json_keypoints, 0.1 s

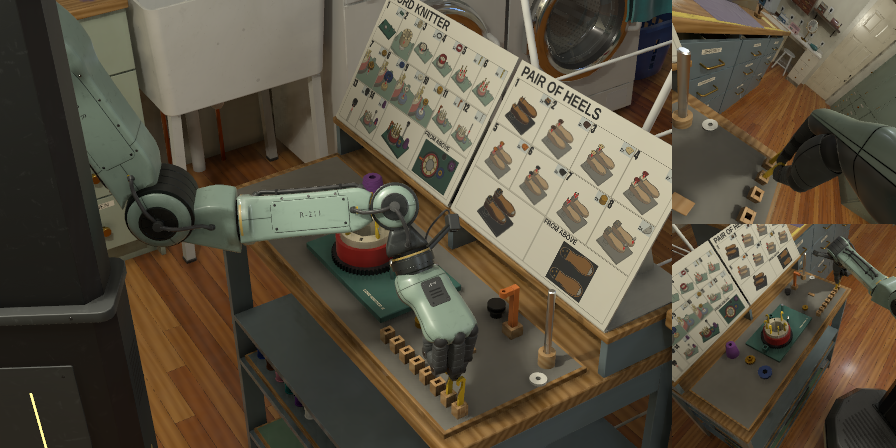R -11 -575 93, 0 1 -100, -88 -48 0, 0, tips 19 45 149, 22 67 151, 8 52 89, -14 49 80. Base. Camera -1246 -460 1202, 83 3 -56, 0 -100 -5
{"arm": {"points": [-11.2, -575.8, 213.1, -2.3, -570.3, 93.1, -19.8, -579.9, 93.0], "thumb": [19.3, 45.5, 148.9], "index": [21.6, 67.3, 151.0], "middle": [8.3, 52.1, 89.1], "ring": [-13.7, 48.6, 79.8]}, "base": [0.0, 0.0, 0.000]}

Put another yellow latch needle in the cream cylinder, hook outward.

{"arm": {"points": [-11.1, -575.9, 213.3, -2.1, -570.4, 93.3, -19.8, -580.1, 93.3], "thumb": [19.3, 47.5, 147.9], "index": [21.6, 64.3, 150.0], "middle": [8.3, 52.0, 89.1], "ring": [-13.7, 48.6, 79.9]}}
